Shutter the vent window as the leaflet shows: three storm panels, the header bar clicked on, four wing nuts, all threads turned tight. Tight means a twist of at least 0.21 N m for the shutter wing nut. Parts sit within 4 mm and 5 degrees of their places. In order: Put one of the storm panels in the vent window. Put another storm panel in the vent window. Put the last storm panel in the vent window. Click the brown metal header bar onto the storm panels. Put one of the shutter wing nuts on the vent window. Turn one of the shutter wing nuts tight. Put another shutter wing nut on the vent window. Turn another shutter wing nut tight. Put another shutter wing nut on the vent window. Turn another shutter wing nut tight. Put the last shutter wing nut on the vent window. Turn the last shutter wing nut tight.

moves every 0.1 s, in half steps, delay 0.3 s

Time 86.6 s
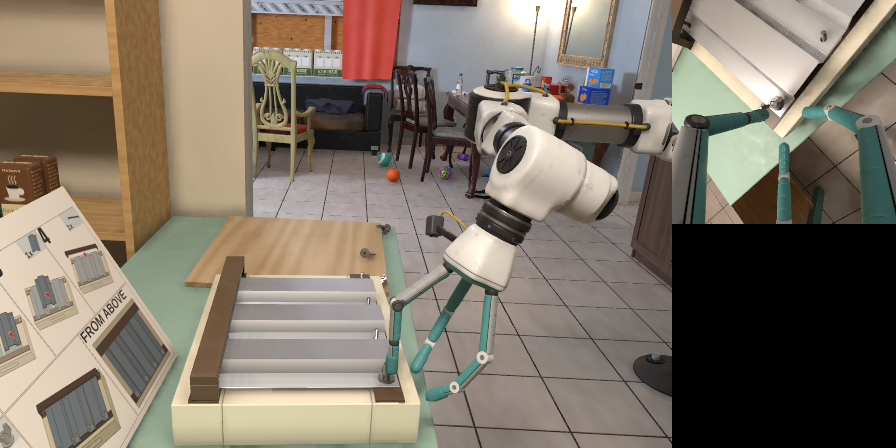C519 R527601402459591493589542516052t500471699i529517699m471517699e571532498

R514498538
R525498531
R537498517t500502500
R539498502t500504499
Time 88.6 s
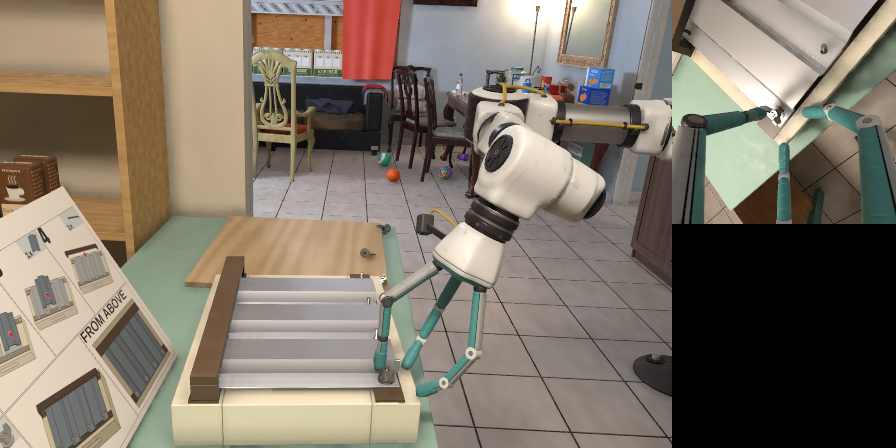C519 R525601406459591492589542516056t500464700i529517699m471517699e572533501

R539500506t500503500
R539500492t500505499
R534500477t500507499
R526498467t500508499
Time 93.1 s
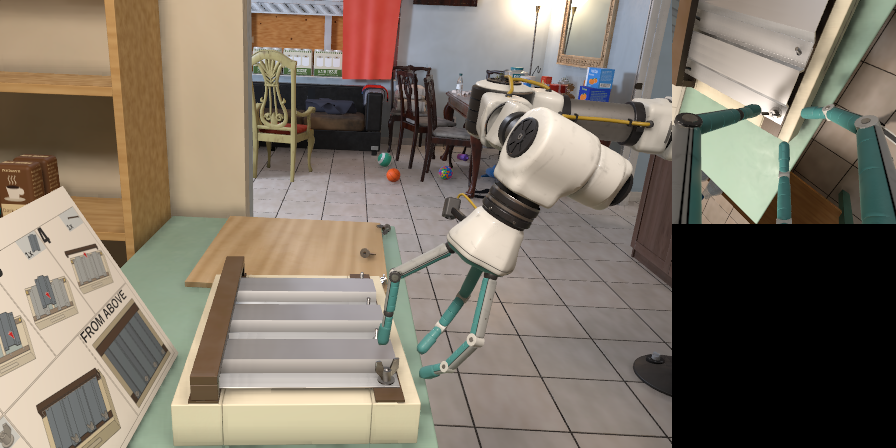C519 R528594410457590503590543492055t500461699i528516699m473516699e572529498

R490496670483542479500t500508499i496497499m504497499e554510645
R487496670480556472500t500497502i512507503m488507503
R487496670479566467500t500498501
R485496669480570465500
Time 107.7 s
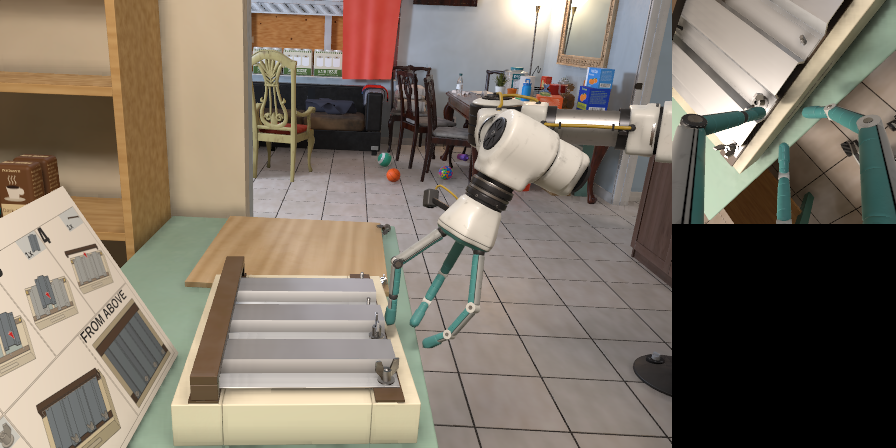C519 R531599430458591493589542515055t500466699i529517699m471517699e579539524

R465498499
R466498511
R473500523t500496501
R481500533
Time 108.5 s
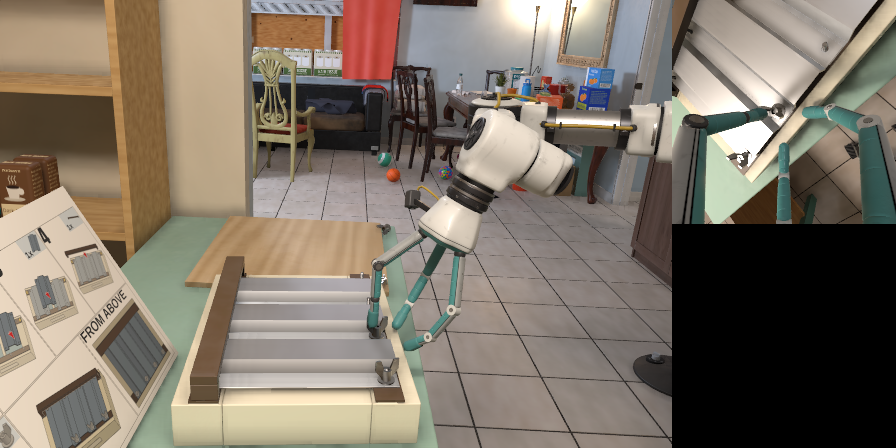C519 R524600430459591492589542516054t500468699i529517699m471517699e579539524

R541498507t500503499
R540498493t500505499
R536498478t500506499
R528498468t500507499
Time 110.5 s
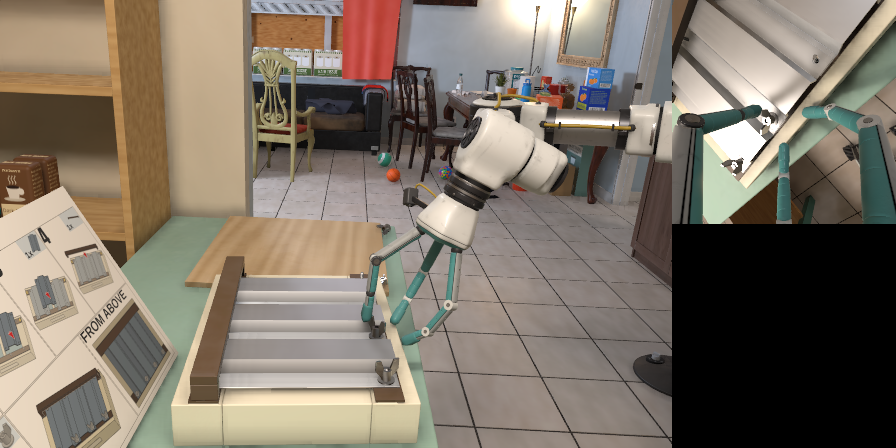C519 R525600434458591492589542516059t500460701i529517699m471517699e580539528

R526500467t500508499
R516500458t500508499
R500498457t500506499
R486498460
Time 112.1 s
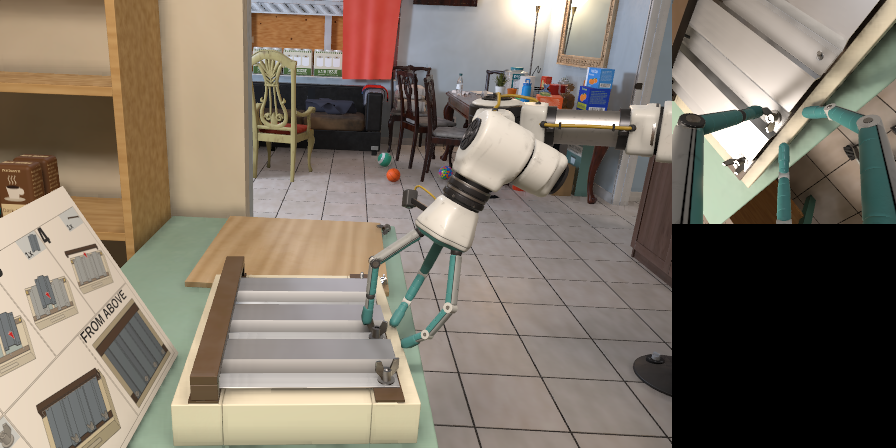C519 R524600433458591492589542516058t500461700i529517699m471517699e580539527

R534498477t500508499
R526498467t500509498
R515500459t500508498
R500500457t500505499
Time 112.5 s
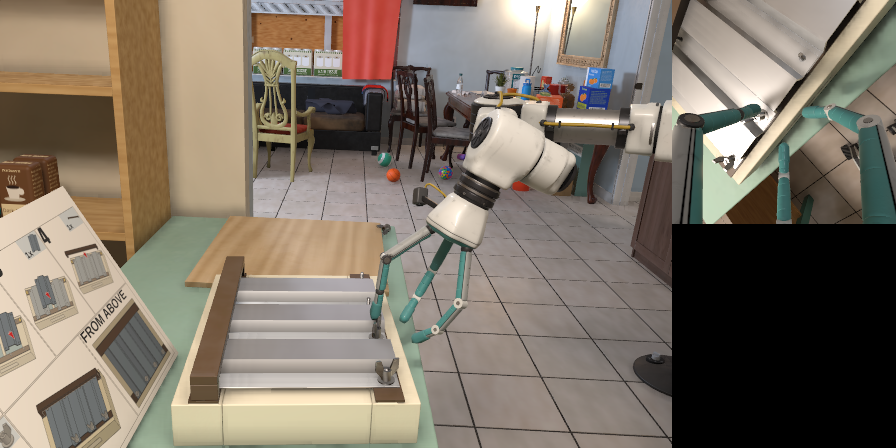C519 R529600434458591493589542515059t500460701i529517699m471517699e581539528

R485500461
R475498469
R465498484t500496501
R461498498t500494501
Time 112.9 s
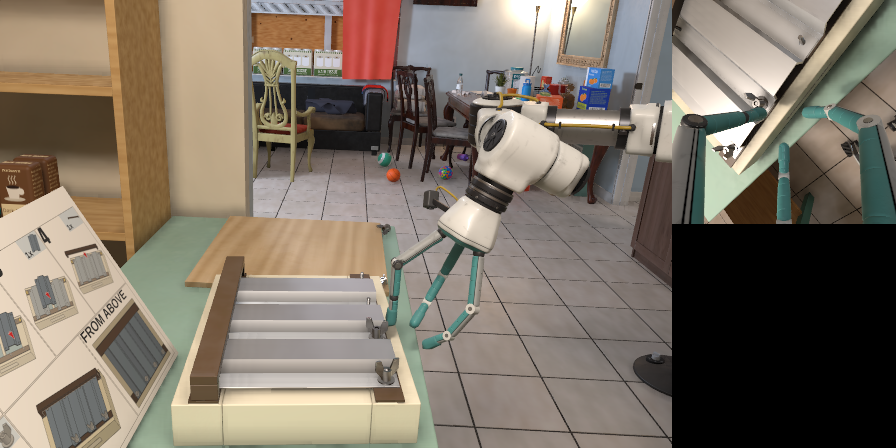C519 R531600429458591493589542515052t500470699i529517699m471517699e578539523

R464500515t500493501
R471498526t500493501
R484498535t500493501
R497498538t500494501
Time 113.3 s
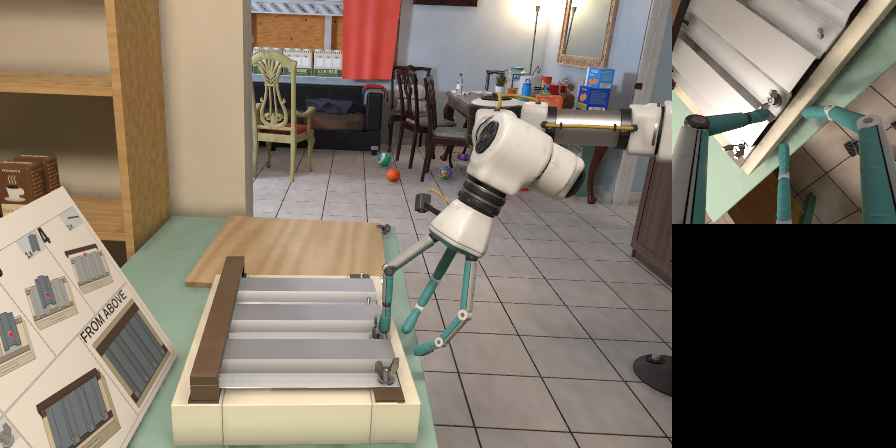C519 R526600427459591493589542516052t500471699i529517699m471517699e577539521

R511498538t500494501
R524498532
R534498522t500501500
R541498507t500504499
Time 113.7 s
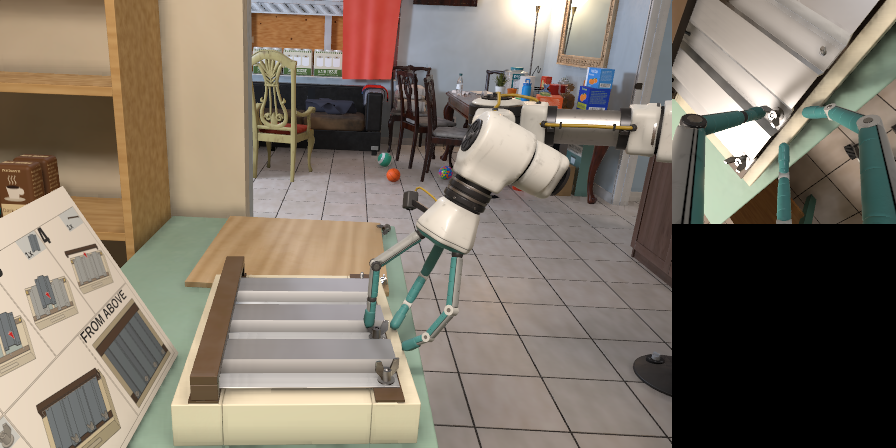C519 R524600431459591492589542516057t500463700i529517699m471517699e579539525

R539498492t500506499
R536500478t500507499
R525500466t500507499
R515500459t500507499
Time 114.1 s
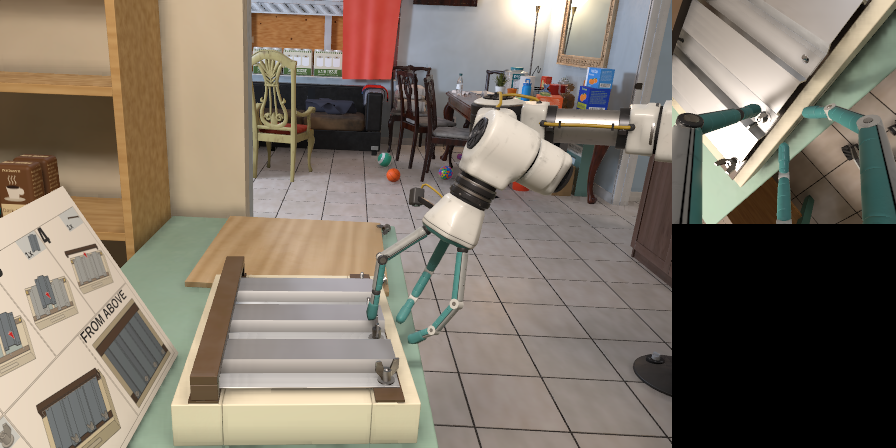C519 R528600435458591493589542515059t500460700i529517699m471517699e581539529

R498498458t500505499
R485498461t500503500
R475498469
R469498482t500498501
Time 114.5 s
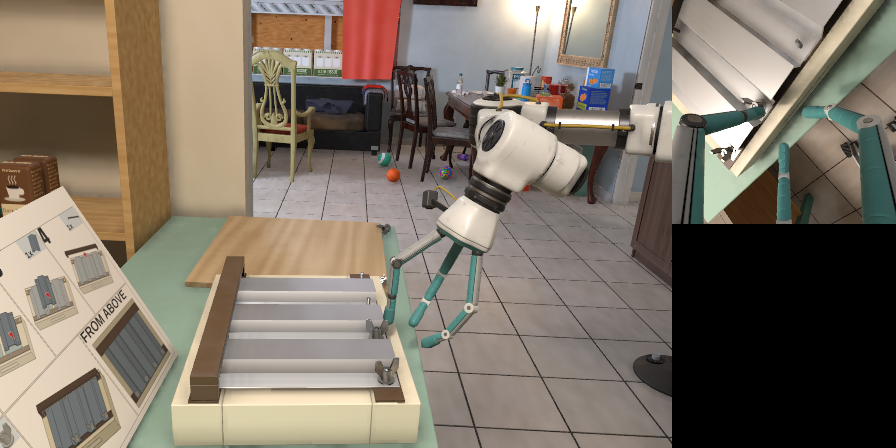C519 R531600431458591493589542515054t500467699i529517699m471517699e579539525

R468500494t500496501
R471500505t500494501
R475500512t500493501
R479498517t500493501
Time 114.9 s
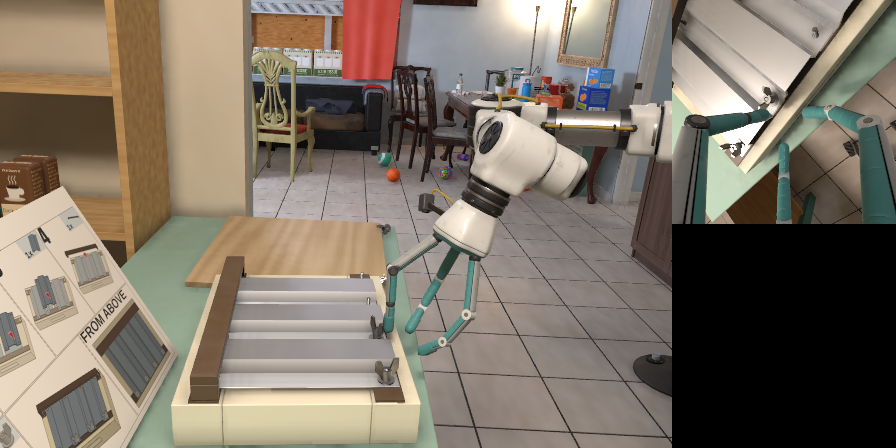C519 R528600427458591493589542515051t500472699i529517699m471517699e577539521

R485498519t500492501
R488498518
Rt500491501
Rt500490501
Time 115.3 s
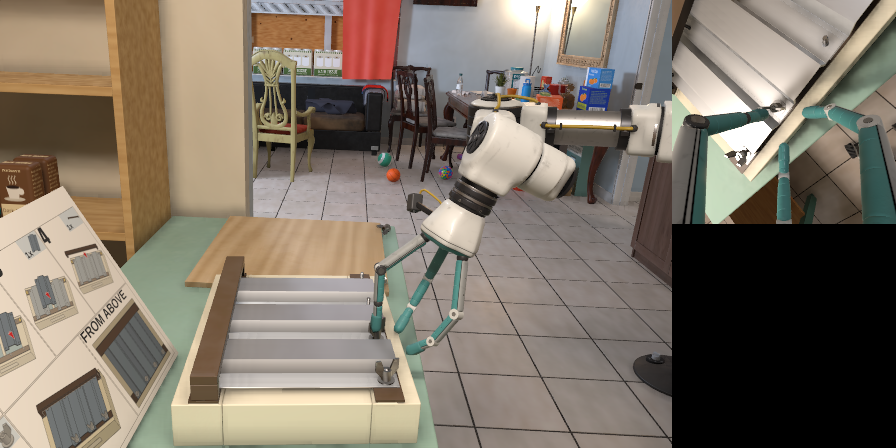C519 R524600428459591492589542516052t500470699i529517699m471517699e578539522

hold
Rt500489502
Rt500489502
Rt500488502
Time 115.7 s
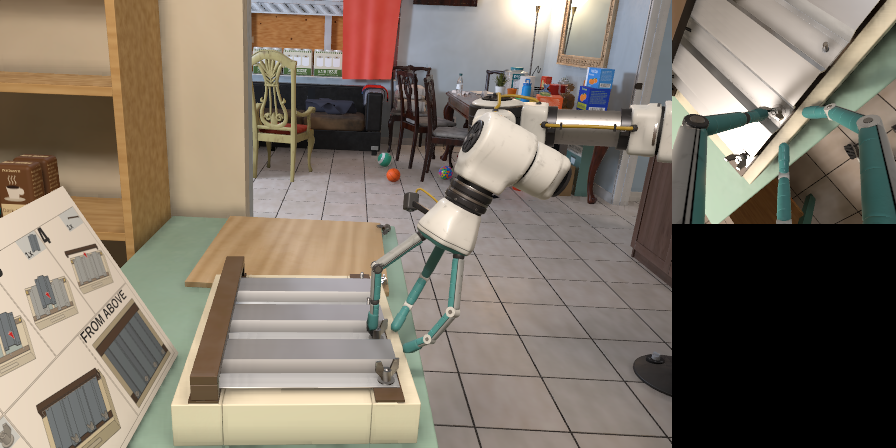C519 R524601429459591492589542517053t500469699i529517699m471517699e578539523

hold
R495498508500506500500t500489501
R495498508500518500500
R496498507502534501500
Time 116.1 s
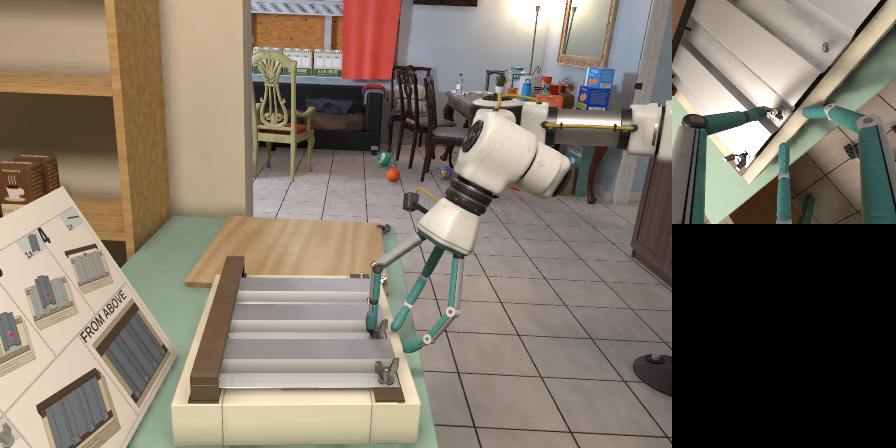C519 R524601429459591492589542517054t500467700i529517699m471517699e578539523

R497496505502546501500
R497496505502552501500
R497496508501556503500
R498496511501554503500
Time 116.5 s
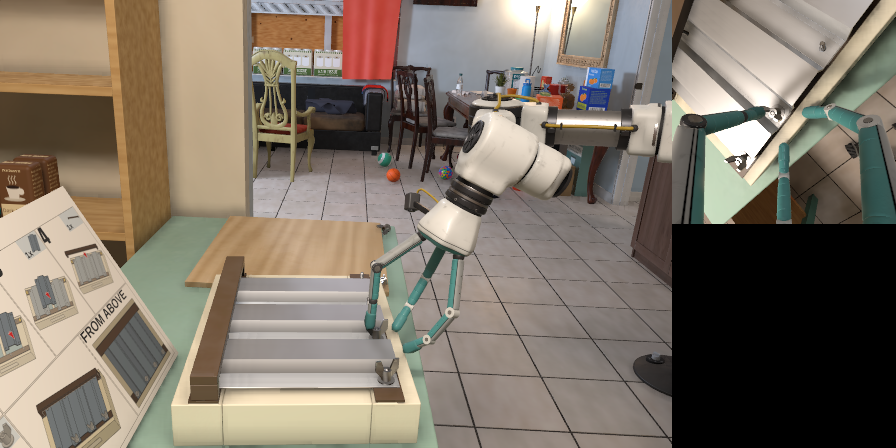C519 R524601429458591495590542510055t500465700i529517699m471517699e577539520

R498496513501542503500t500493501
hold
hold
Rt500495500
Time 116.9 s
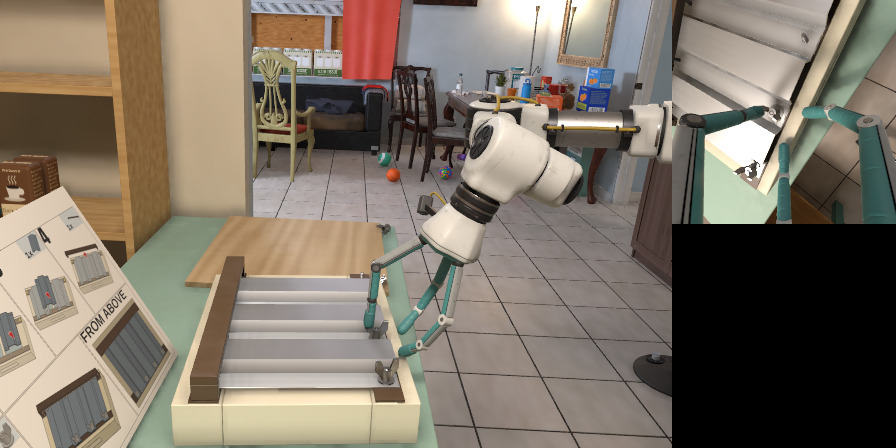C519 R524601427458591505590542488056t500464700i529517699m471517699e575539513

hold
Rt500496500
hold
R500496519t500496500
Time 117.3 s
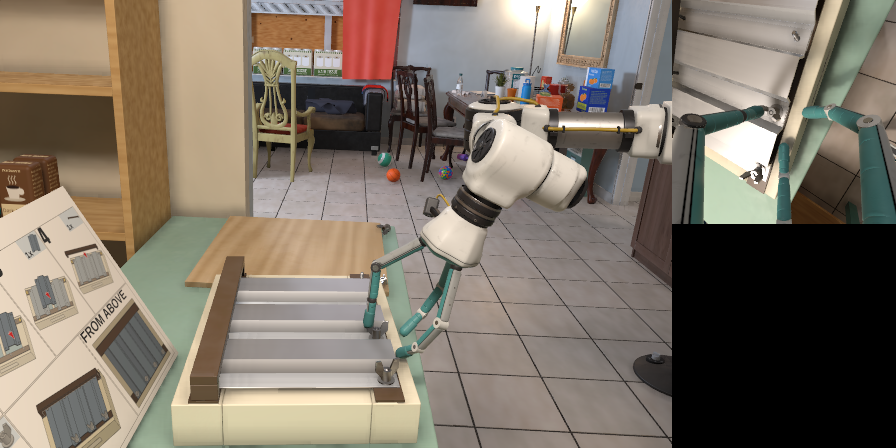C519 R524601427459591508589542483056t500464700i529517699m471517699e574540512

R500494512500510500500t500497500
R502490501
R503480492
R508462495499508502500t500498500
R510442507496510502500t500501500i498499500m502499500
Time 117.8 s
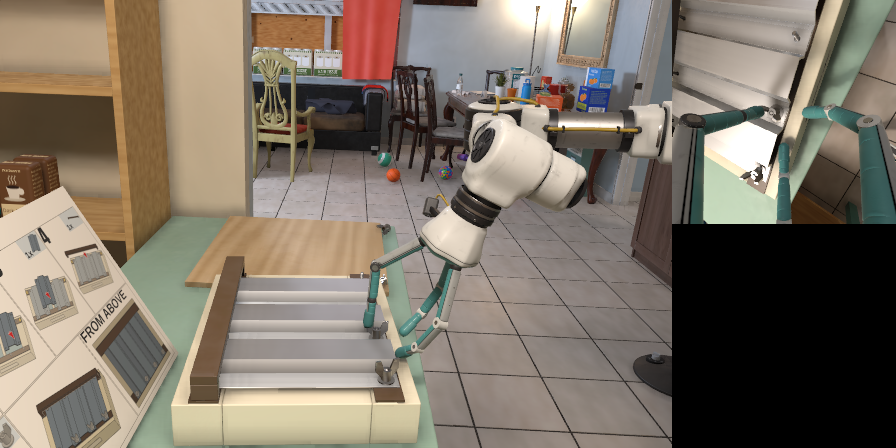C519 R524601427459591508589542482056t500464700i529517699m471517699e574539511

R514428538490520501500t500505499i495497499m506497499
R513426571484530499500t500518496i481489495m520489494
R511434608478540497500t500502500i500500501m500500501
R511450636475546498500t500498501i505503502m494503502
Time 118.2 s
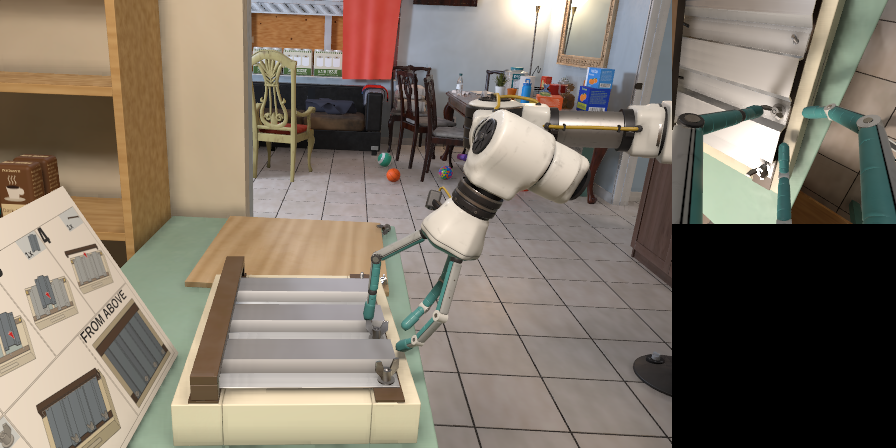C519 R525596427459591509588542478055t500464700i529516699m472516699e574537511

R511468655473550497500e564508637
R512482665473554494500
R512490668473556494500
R512494668471556493500
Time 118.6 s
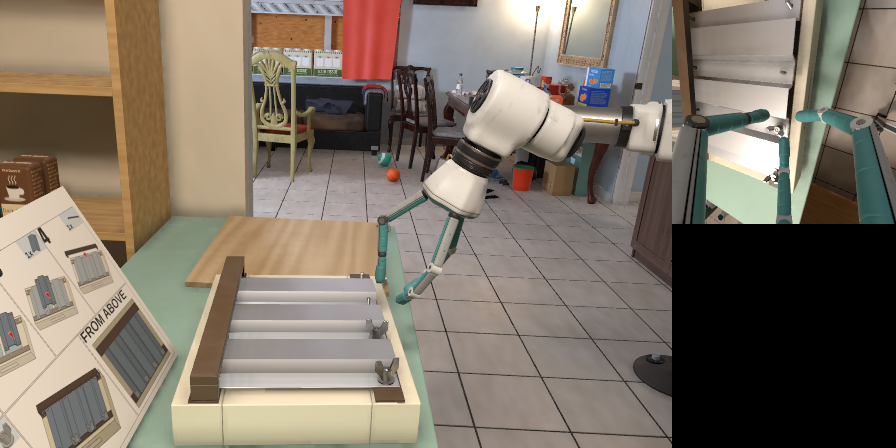C519 R526586443461592506582538457047t500469699i526515699m475515700e580536528

R511496670473556494500
R511498670474556493500
R510498671475556491500
R511498670475556491500
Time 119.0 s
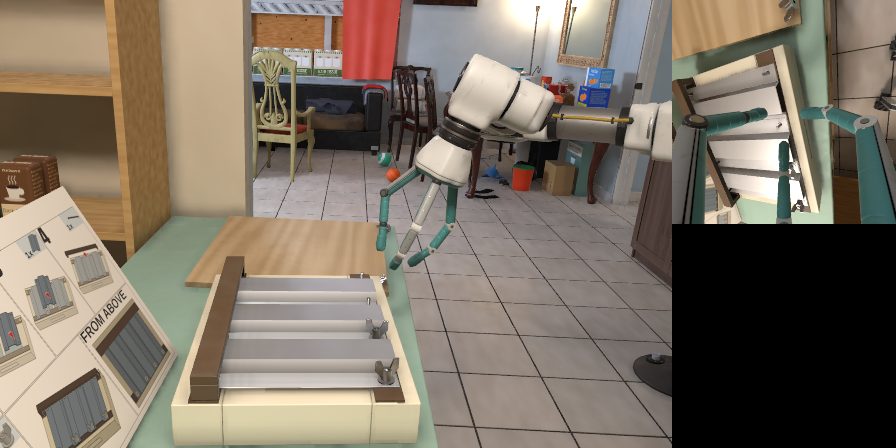C519 R528585468465594503566527430049t500469699i527515699m473516700e594539548

R510496671477558492500e612502585
R511496670477558492500e609498574
R511498670478558490500e604496563
R511504670478556490500e597498553
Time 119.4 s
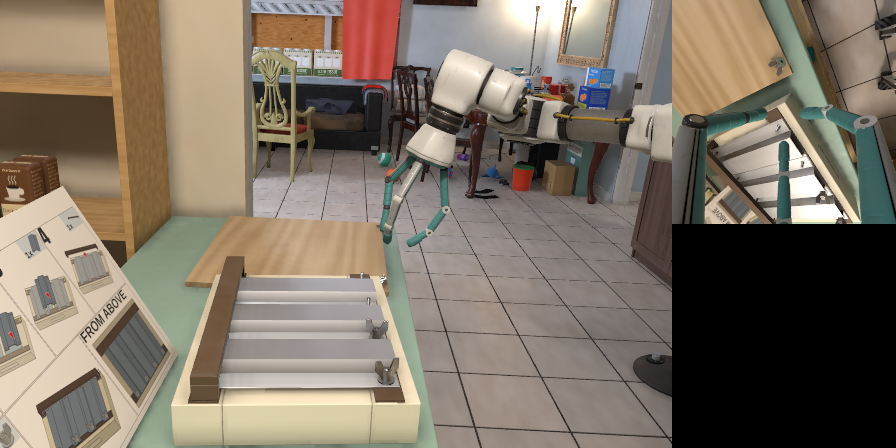C519 R530585494470595499544513411049t500469699i527515699m473516700e611541563

R511514670479558489500e592502546
R511524667479558489500e583506537
R511532667479558489500e571504530
R510538664479558489500
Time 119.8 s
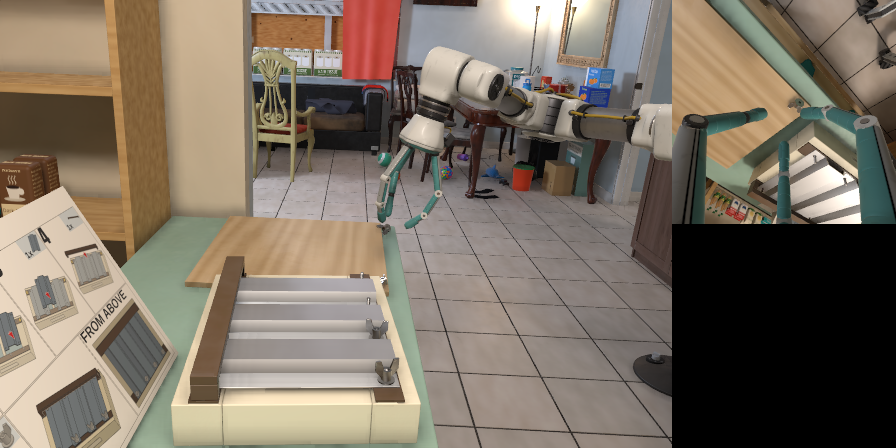C519 R531586520474596496515500401049t500469699i527515699m473516700e626541572

R512542665480558487500
R512542665483558486500
R512542665483558486500
R510544664483558486500
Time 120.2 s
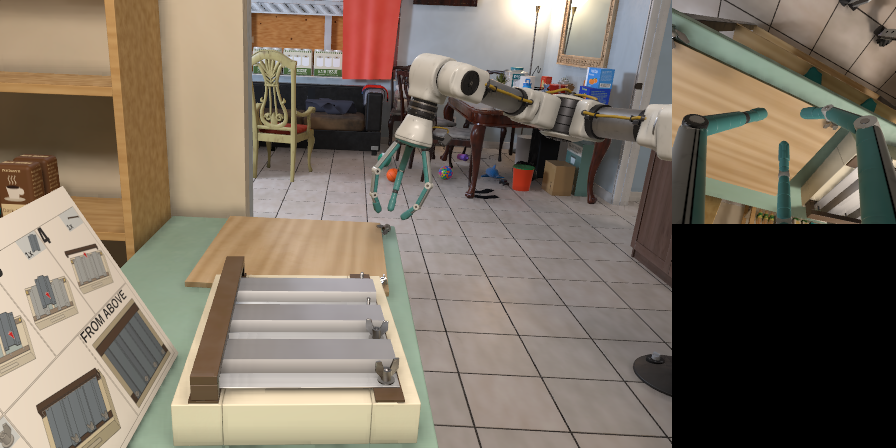C519 R533591545478597491485488402049t500469699i527515699m473516700e636542577

R511544660485556486500
R510540652485554486500e481502492
R509534625489546488500
R508524594492534490500
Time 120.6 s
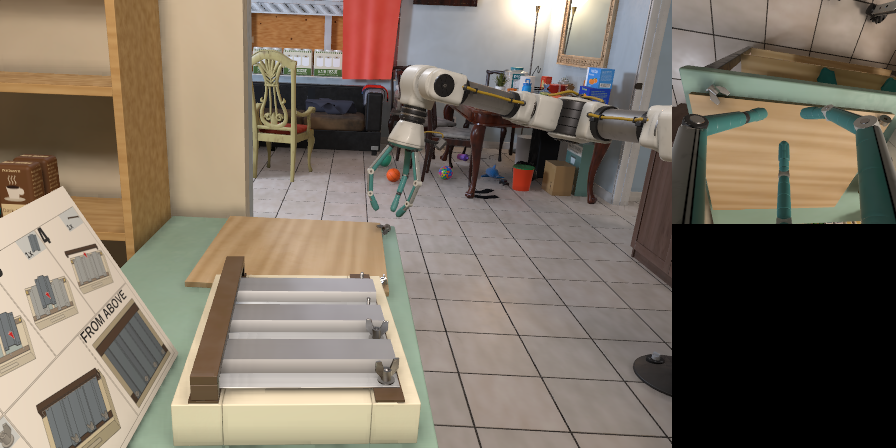C519 R534598571482598487455481413049t500469699i527515699m473516700e638543577

R506514557496522495500
hold
hold
hold
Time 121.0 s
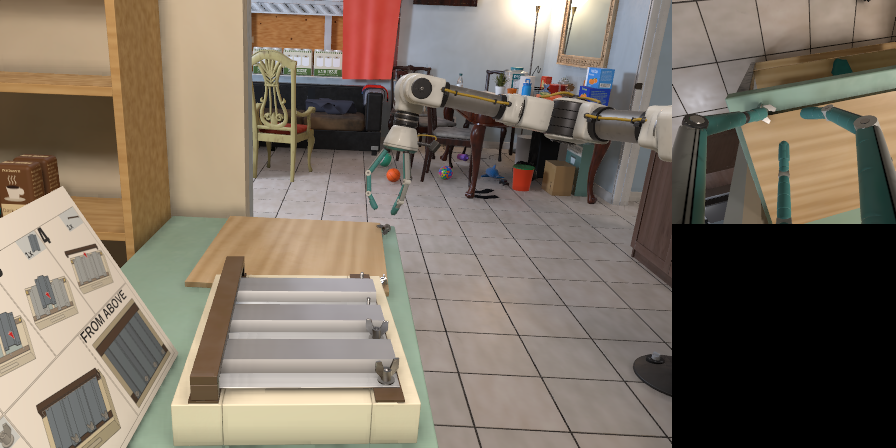C519 R536604590486598484435479427050t500469699i527515699m473516700e635543576

hold
R502496497
R501496496
R487502487500502500500
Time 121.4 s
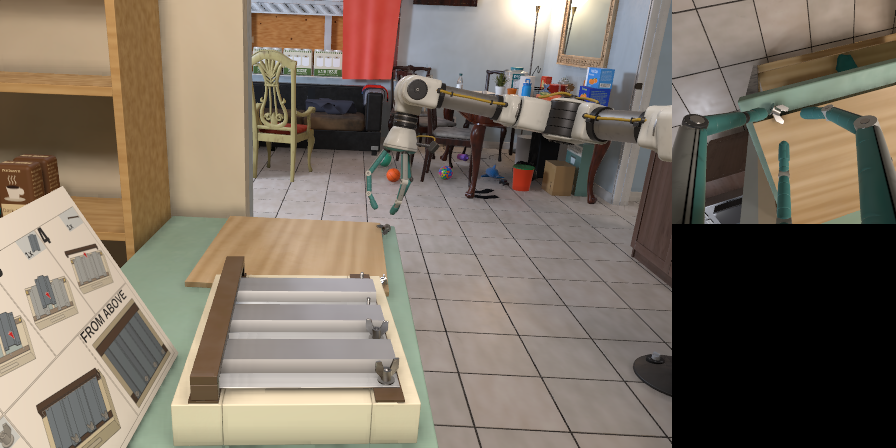C519 R536604592486598485432479429050t500469699i527515699m473516700e635543576

R473508475500504500500
R461516468500506500500
R458522465503506499500
R470526473502506501500
R483530482
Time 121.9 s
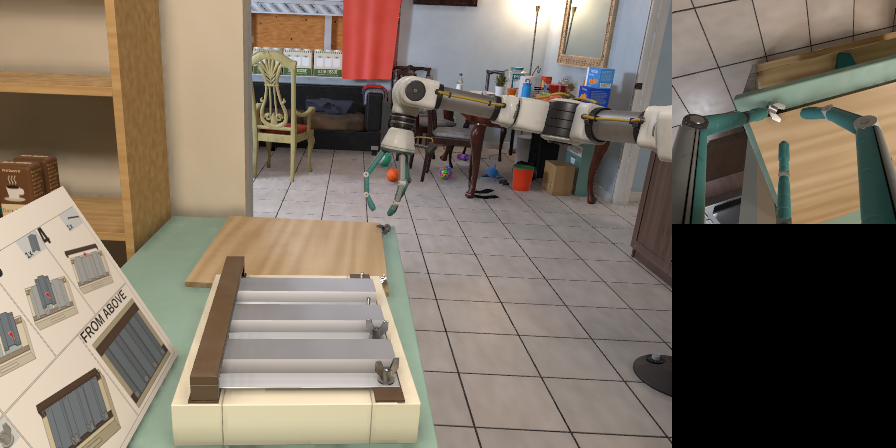C519 R533606590486598485431479430050t500469699i527515699m473516700e632544575

R495528492500502500500
R502524497
R508514503
R513506509
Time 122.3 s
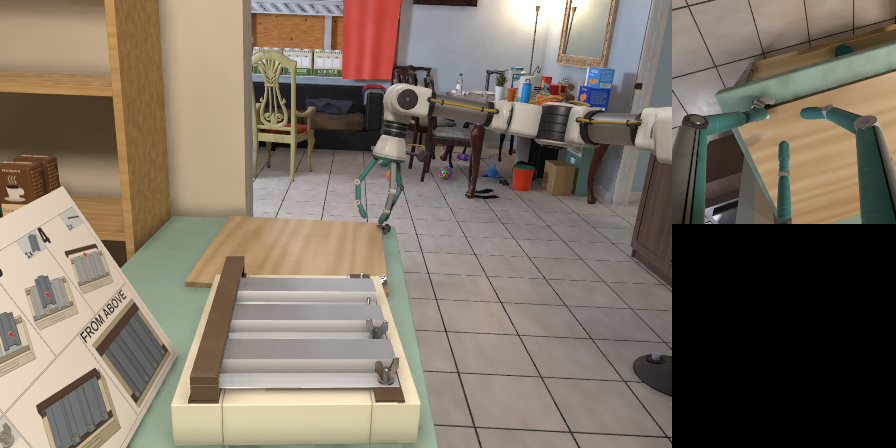C519 R529610587485598486430479432050t500469699i527515699m473516700e629546574

R520500513
R521498516
R521500516
R522502517
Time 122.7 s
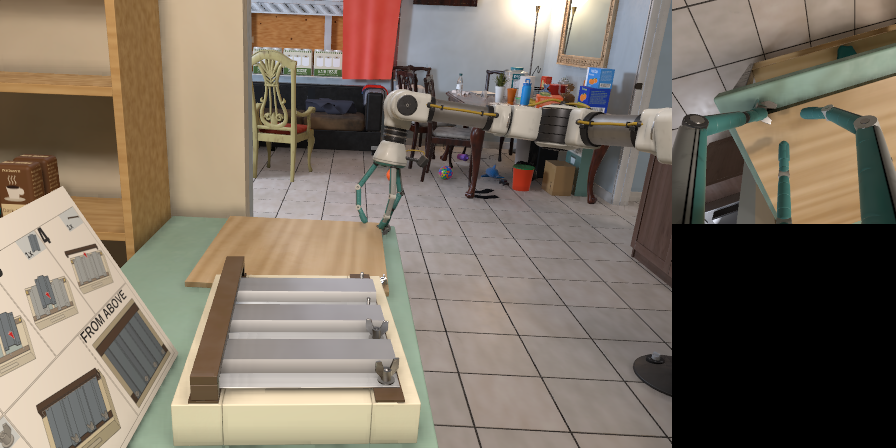C519 R530612588485598486430479432050t500469699i527515699m473516700e630546574

R522506517
R521508516
R519508515
R519504515500502500500t500502500i498499500m502499500
